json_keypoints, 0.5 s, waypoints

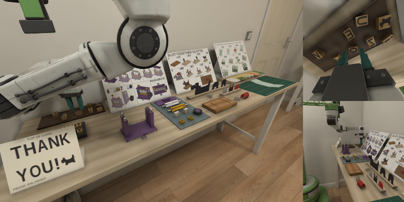R 784 185 55, 0 0 -100, -43 -90 0, 40. Base. Camera 9 172 414, 76 -46 -46, -54 -84 -4
{"arm": {"points": [783.9, 185.1, 175.2, 797.1, 211.9, 55.2, 771.3, 157.9, 55.2]}, "base": [0.0, 0.0, 0.000]}

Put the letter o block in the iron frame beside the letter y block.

{"arm": {"points": [784.3, 185.4, 154.2, 793.1, 203.8, 34.2, 776.0, 166.6, 34.2]}, "base": [-0.1, 0.0, 0.000]}
